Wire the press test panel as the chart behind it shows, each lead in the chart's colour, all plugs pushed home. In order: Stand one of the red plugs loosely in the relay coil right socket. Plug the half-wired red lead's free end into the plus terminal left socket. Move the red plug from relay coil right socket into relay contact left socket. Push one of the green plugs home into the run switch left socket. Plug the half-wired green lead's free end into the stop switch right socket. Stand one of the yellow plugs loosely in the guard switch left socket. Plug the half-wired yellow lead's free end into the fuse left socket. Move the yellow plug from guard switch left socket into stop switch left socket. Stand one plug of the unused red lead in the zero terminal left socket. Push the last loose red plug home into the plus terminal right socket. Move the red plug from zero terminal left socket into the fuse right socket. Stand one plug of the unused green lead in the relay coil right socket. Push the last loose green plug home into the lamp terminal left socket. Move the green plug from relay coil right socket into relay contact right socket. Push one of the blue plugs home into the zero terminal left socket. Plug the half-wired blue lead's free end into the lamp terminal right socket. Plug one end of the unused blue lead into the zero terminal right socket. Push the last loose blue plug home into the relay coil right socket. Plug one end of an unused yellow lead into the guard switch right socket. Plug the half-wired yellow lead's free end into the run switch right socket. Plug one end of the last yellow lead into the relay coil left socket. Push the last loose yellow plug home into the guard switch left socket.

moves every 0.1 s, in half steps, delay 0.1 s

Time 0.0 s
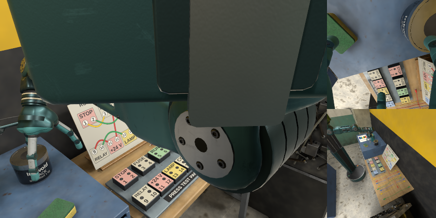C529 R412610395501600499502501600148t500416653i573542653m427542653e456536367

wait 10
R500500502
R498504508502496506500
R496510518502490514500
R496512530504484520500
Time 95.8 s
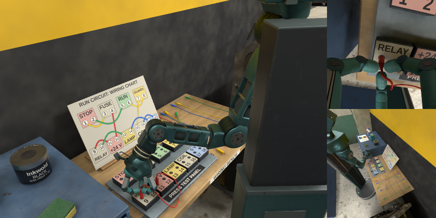C529 R471664414499600500588501548014t500485637i513508637m487507637e551622432

R533408530506516492500t500495500i504503500m495503500
R559430554509522492500
R578460572510524490500
R589484581509524489500
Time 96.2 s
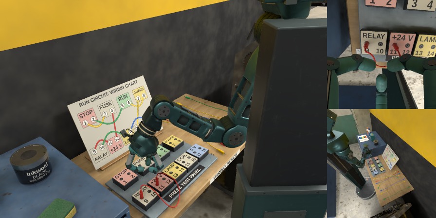C529 R482648425504600506594494534023t500480637i517510637m483510637e554622434

R592500583509526489500
R590508582512528489500
R589508584512530489500
R589508584510532490500
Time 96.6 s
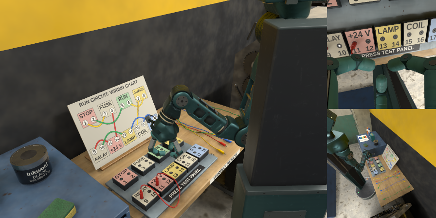C529 R502648443512599511598486513024t500480637i517510637m482510637e567625437

R592508583510532490500
R592508583512532489500
R591508585512534489500
R591508585510538490500
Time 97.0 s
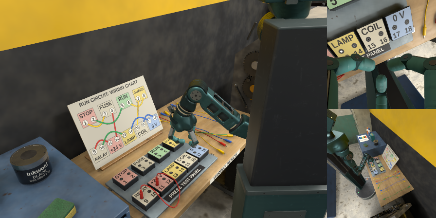C529 R519649459520597513598481491024t500480637i517510637m482510637e577626437

R589508584510538490500
R589510584512536489500
R589516584512536489500
R589524584512538489500
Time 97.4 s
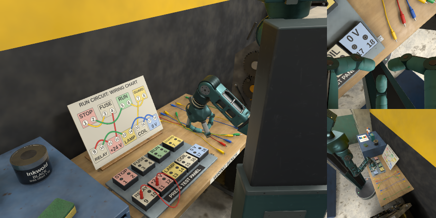C529 R541652480532594512588476459024t500480637i517510637m482510637e585626432

R588532582512538489500
R588538582512536489500
R586544581510536490500
R583550579510538490500
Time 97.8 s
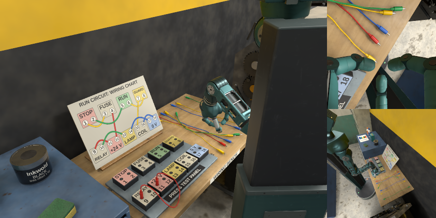C529 R560659498541591508571474435024t500480637i517510637m482510637e582626430

R581552577512536489500
R578550575510534490500
R567540563509530492500
R551530548506522492500
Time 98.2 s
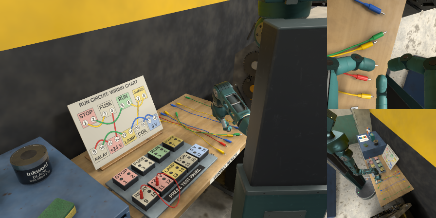C529 R576669513548588502550475417024t500480637i517510637m482510637e578626436

R528518526504510495500
R509508508
R500502500503500500500
hold
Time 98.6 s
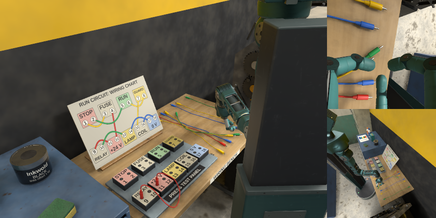C529 R580672516550587501545475414024t500480637i517510637m482510637e578626438

R500500500
R502504501
R512518505498502499500
R519534508498506499500
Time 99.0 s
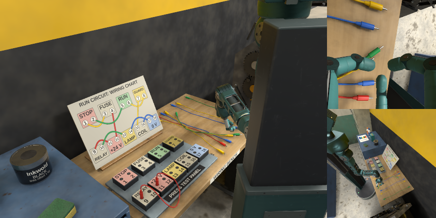C529 R580672517550587501545475414024t500480637i517510637m482510637e578626438

R522546511500506500500
R521550509500506500500
R513544506
R503534503
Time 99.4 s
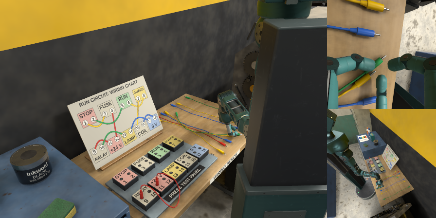C529 R585683519550586498541474412024t500480637i517510637m482510637e577626440

R500522500
R500512500
hold
hold
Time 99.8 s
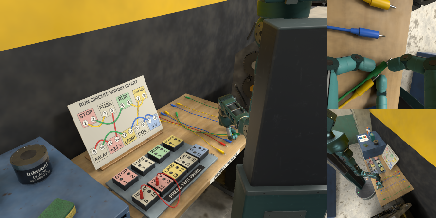C529 R585686519550586498541475412024t500480636i517510637m483510636e577626440

hold
Rt500506500i495497500m504498500
hold
Rm504498500
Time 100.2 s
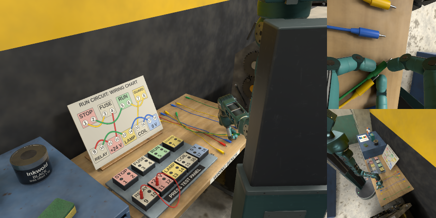C529 R585686519550587498541475412019t500483636i515509637m484509636e577626440

R500502500t500499500i499500499m501500500
Rt500501499i498499498m502499498
Rt500503497i495497496m505497496
Rt500505497i494497496m506497496
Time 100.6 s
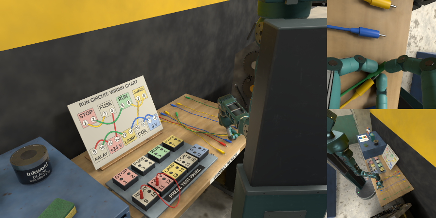C529 R585686519550587498541475412014t500484636i512507635m486508636e577626440

hold
Ri498499500
Ri501501502m504497498
R500498500t500503498m504498498
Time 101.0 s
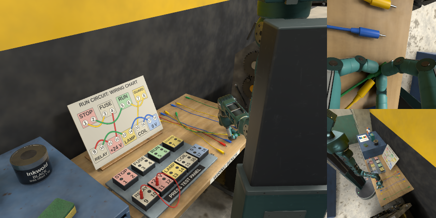C529 R585686519550587498541475412009t500485636i508504632m487508635e577626440

R500492500m504497498
R500482500m504497498
R500474500
R500468500
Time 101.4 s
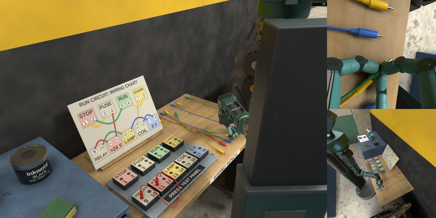C529 R585683519550587499541475412010t500486635i509505634m487507636e577626440

R501464498
R500470500
R500486500
Rm504497497
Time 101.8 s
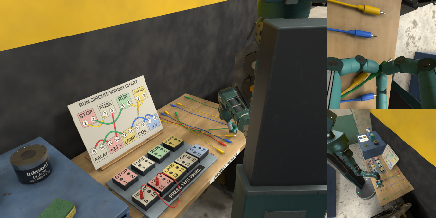C529 R585677519550587499541475412010t500486635i509505634m487507636e577626440

hold
Rm504497497
R507490504t500504498i499500500m505495495
R521470512500496500500m506495495
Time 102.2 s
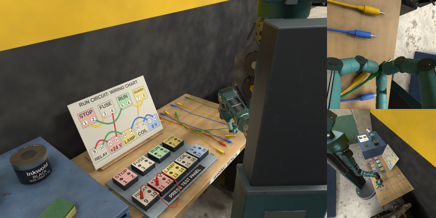C529 R586676519550587498541475412010t500486636i509505634m487507636e577626440

R535446521502488501500t500505497i497499499m507494494
R548430527504478501500m507494494
R557422529504472501500t500506497m507494495
R558416530502470501500i499500500m507494494
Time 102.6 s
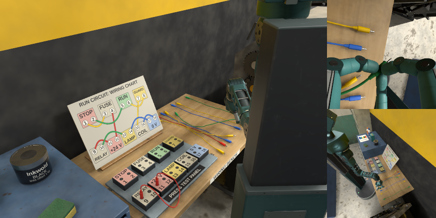C529 R595662525549587508554477419008t500486636i507504633m487507636e578626442

R559414533502470501500i500500501m507494494
R560414534504470501500t500504497i501501502m506494495
R560416531504470501500i502502502m505495495
R558418530502470501500t500503498i503502503m504496496
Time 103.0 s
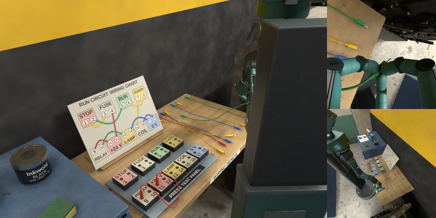C529 R608643532544587521571480433009t500486636i508505634m487507636e582624453

R554424529502472501500m504496497
R546434525502478501500m504496497
R516458508500482503500m504496497
R473488483499484504500m504496497
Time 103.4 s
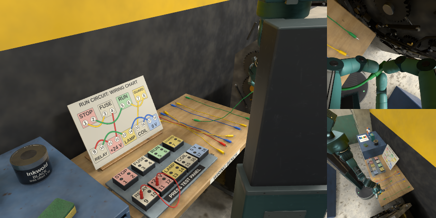C529 R616630537538588530583482447010t500486636i510506636m487507636e590620465

R435506462499484504500m504497497
R411514447499484507500m503497497
R403516441500484510500t500502499m503497497
R403516441497486510500t500502498i500500499m504497496
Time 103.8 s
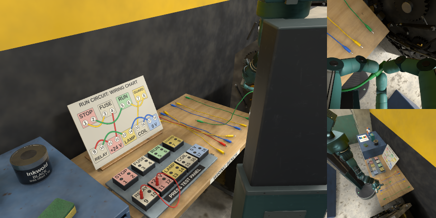C529 R599632527529589534590487458011t500486636i510506636m487507636e584624455

R404516444493486512500t500503498i499500499m504496496
R404518444490484515500i498499499m505496496
R404518444490480515500t500505497i496498498m507495495
R402516443489472514500t500506496i495497496m508494494
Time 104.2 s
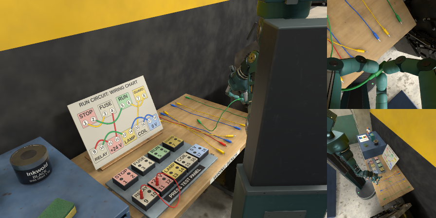C529 R580635515519593532594492468010t500486636i510506635m487507636e580625446

R402516443489464514500i496498497m507494494
R404516444489460514500i498499499m507494494
R404516444490458512500t500505497i501501502m506494495
R404516444491458511500i502502503m506494495
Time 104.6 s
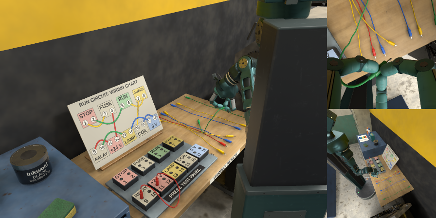C529 R556639501500597526600500499008t500486636i507504633m487507636e578626435

R401516444493456505500i503502503m505495495
R399516443495454496500t500504497m504495495
R398516444495454491500t500503498i503502502m504496496
R400516446495454488500m503496497
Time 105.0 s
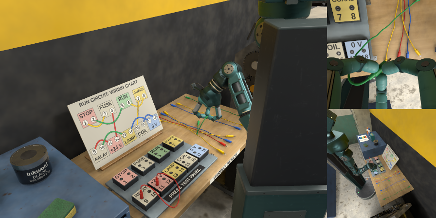C529 R534643487495598521595498532010t500486636i509505635m487507636e579626435

R400518446493456489500i501500501m505495496
R398516444492458491500t500505497i498499499m506495495
R398518444491458492500i497498498m506494495
R400524446488460495500m506494495
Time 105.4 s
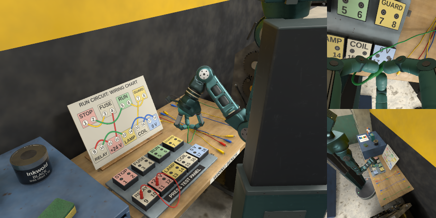C529 R515646476498599516581493558010t500486636i510506636m487507636e573626441

R412542453487462497500i498499499m506495495
R428568464485464496500i500500501m505495495
R451590481487468497500t500504497m505495496
R475600495487474500500i501501501m505495496
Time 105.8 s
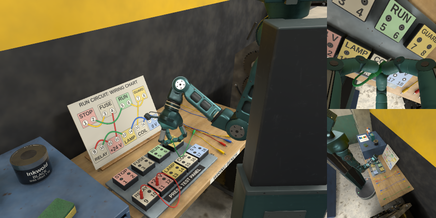C529 R497661466500600505559496580009t500486636i509505635m487507636e562624446

R492590504492482501500m504495496
R498572506496492499500t500503498i501501501m504496496
R498546506m504496497
R494520511m504495496
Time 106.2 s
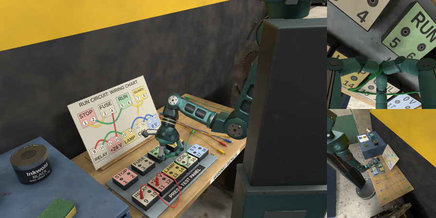C529 R496676466501600500552500585010t500486636i509505636m487507636e561624447

R493498515m504496496
R492486516t500502499i501501500m502497498
R492484516t500503498i500500499m503496497
R490486518i498499498m504496497
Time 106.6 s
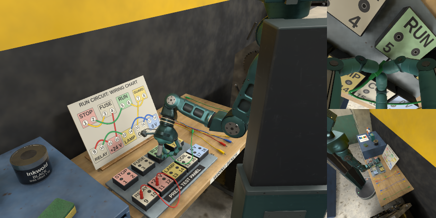C529 R494675470500600500553500585011t500486636i510506636m487507636e559623449

R489488522i497498498m504496497
R488492524m505496497
R490496518m505496497
hold
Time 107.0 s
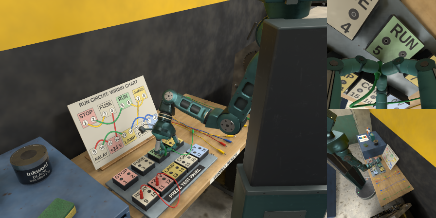C529 R492673474500600500553500585009t500486636i507504634m487508636e555621452

R500494497
R504486493
R501480493
R494480498
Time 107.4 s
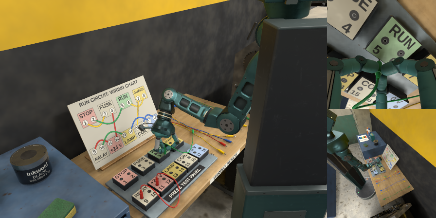C529 R492671473500600500553499585008t500486636i507504634m488507636e556622452

R481484505
R464492509
R457498511
R463500511m504496496
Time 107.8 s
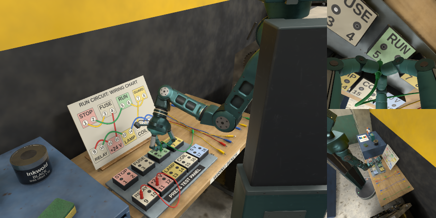C529 R485668475501600500553499585008t500486636i507504634m488507636e550619455

R475500508
hold
hold
hold
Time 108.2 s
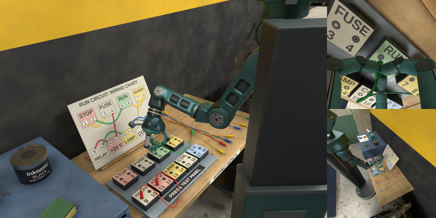C529 R482668476501600500553499585008t500486636i507504634m488507636e547618456

hold
hold
R496506505488500498500
R494510508480500496500
R496510507485500496500
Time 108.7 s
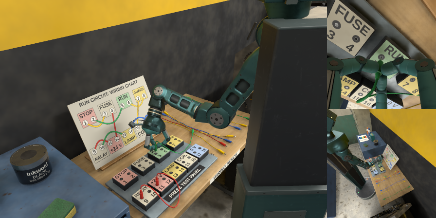C529 R482669476501600495553504585008t500486636i507504634m488507636e545616459

R503508503
R506508499
R504508498
R501508498m504496497
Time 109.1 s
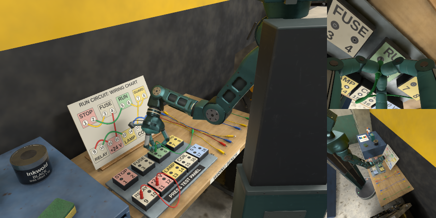C529 R482671476503600491552507585007t500486636i507504634m488507635e544616460

R500510500t500504498i499499499m505496496
R499512502t500505498i497498498m505495496
R499510502t500506497i496497496m506495495
R500506500i495497496m507494495
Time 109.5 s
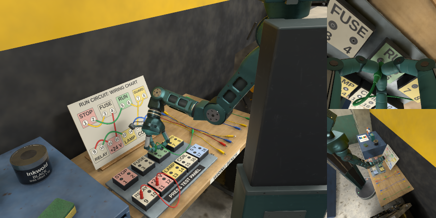C529 R482673476503600491553506585008t500486636i508505634m488507634e544616460

Rt500507496i494496495m508493494
Rm508493494
Rm508493494
Rm509493493
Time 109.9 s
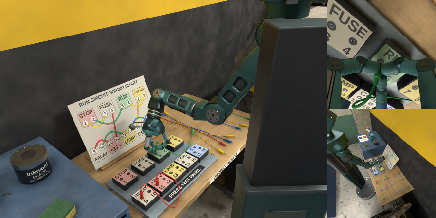C529 R482673476503600491553506585007t500487636i508504633m488507635e544616460

Rm509493493
Rm509493493
Rm509494493
Ri494497496m509494493
R500500500m509494493
R501492498m509494493
R501484498500500503500t500506496i495497497m508494494
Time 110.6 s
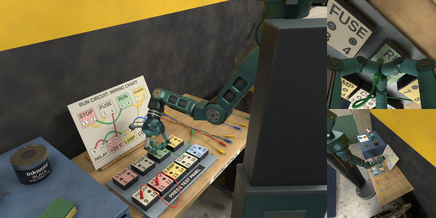C529 R482673476503600491553506585007t500487636i508504633m488507635e544616460

R500480500t500504497i498499499m506495496
R502482501m506495496
Rm506495495
R500498500m506495495
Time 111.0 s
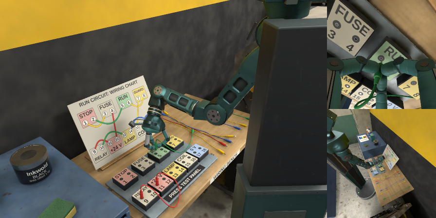C529 R482669476501600491553507585007t500487636i507504633m488507635e545616459

hold
hold
hold
R494510501489498491500
R492518501481500485500
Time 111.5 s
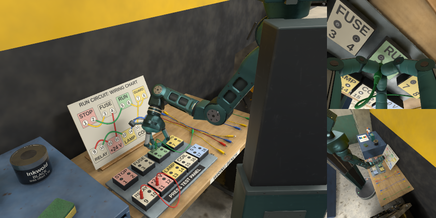C529 R482670476503599490552507585007t500487636i507504633m488507635e543615461

R496516502488500490500t500505497m507495495
R503510500m506495495
R506506499m506495495
R507506498m506495495
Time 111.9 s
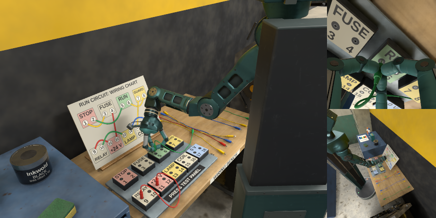C529 R482673476509598482553510584007t500487636i507504633m488507635e540612463

R504508498
R498510499
R497510500
R499510502i497498499m507495495
